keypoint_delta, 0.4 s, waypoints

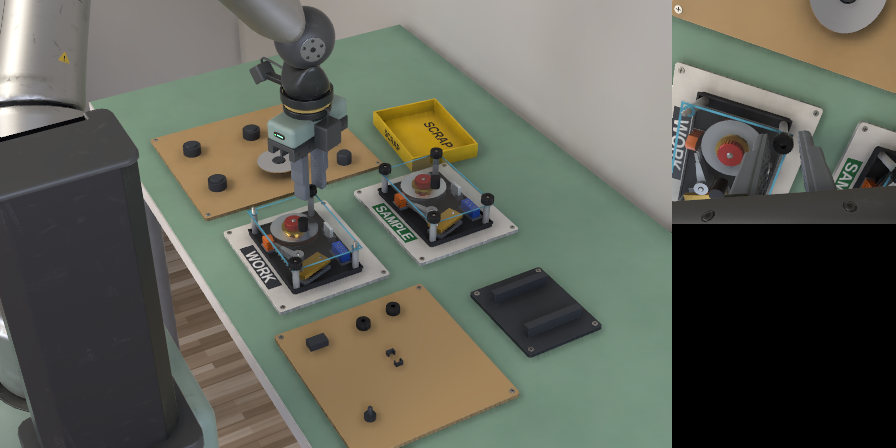R -48 795 1147, 0 100 0, 63 0 77, 25. Base. Camera 1657, -1 60 80, 100 2 0

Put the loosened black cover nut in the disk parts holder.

R500501500484500538517499462 B500500500
